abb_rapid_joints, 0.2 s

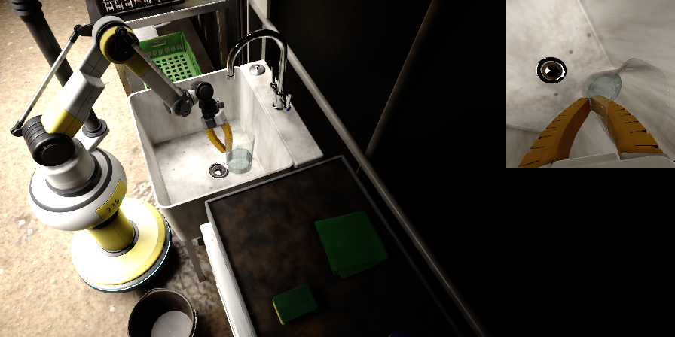R joints -59 52 158 -33 89 133, 428 379 175, 48 -27 -84, 86 33 38, 2. Torso joints 32. Camera 866 -381 1342, -22 51 -83, 92 40 0
MoveAbsJ [-58.6,51.6,157.5,-33.3,89.0,133.0], vmax, fine, tool0;
g_MoveTo 2.1;
Set_torso [32.4];

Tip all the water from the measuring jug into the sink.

MoveAbsJ [-58.8,51.0,158.7,-41.7,90.9,123.6], vmax, fine, tool0;
g_MoveTo 0.0;
